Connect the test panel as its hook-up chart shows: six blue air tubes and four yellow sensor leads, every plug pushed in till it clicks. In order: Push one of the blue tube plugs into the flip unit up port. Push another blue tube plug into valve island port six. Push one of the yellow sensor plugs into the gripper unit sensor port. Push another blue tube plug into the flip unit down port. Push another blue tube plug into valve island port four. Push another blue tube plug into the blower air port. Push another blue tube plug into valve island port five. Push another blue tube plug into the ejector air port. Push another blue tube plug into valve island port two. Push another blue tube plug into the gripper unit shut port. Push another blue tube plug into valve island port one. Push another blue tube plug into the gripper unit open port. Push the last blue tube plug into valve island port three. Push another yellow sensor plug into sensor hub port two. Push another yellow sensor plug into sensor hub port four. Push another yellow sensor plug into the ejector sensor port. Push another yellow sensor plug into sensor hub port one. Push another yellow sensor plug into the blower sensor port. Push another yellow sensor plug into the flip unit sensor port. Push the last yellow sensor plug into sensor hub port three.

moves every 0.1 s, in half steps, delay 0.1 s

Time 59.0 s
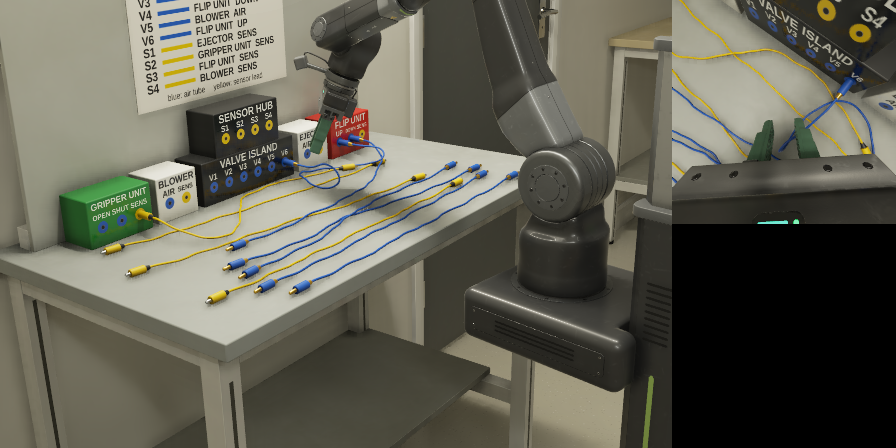C520 R483624694461592498495500600026e551517633

R458500402498466501500
R458498402498466501500
R456498403499466503500
R456498403499468503500
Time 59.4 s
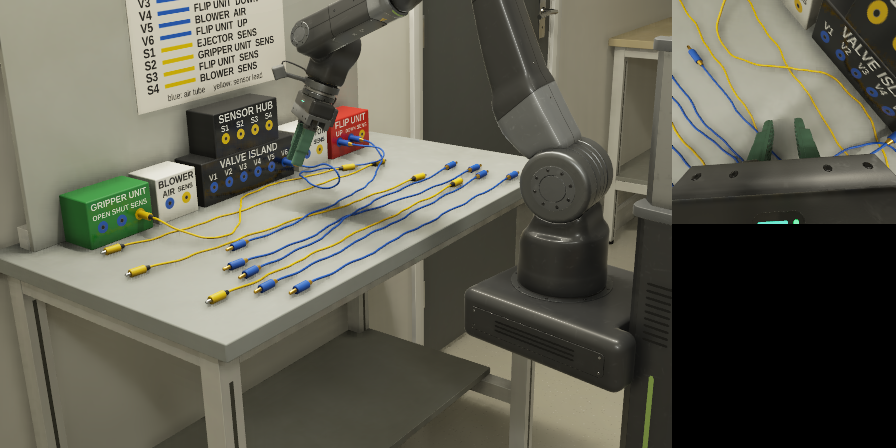C520 R473625673462592488469500595026e549516626

R458498402498468501500
R458498402500466500500
R457500405500466500500
R457502405498468501500
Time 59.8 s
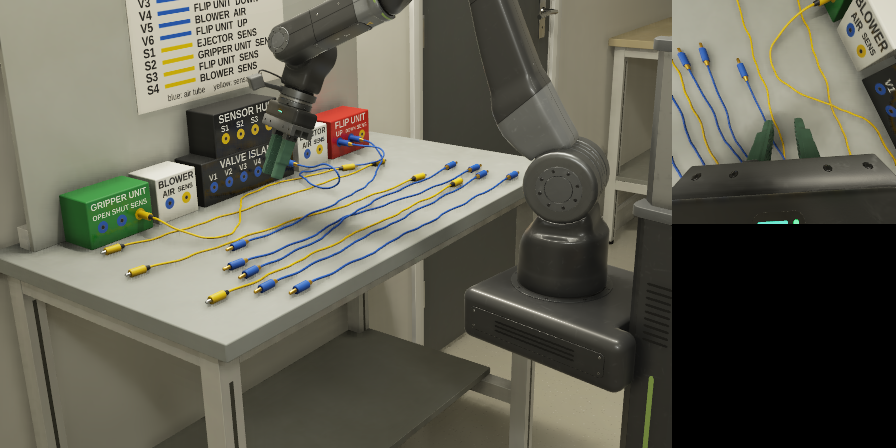C520 R464624652466592479447500585026e545516620

R457508405498468501500
R460522410498472501500
R465538421498480501500
R474546441498488501500
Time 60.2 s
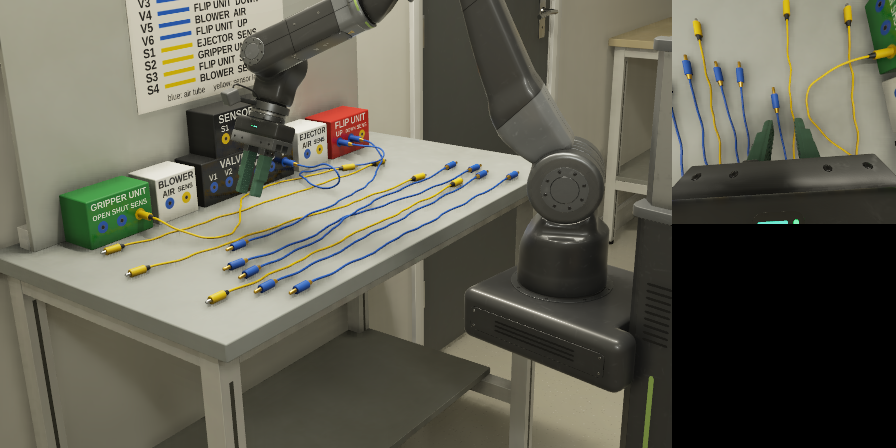C520 R454627632472592472429500570026e538518614

R488544467
R499532489
hold
hold
